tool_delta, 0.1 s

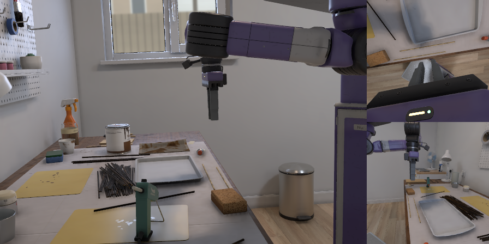R 91 168 1240, 1 100 0, -13 0 99, 22. Camera 369, -1 15 99, 100 4 0

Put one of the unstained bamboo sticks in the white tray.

R504494517499500533500
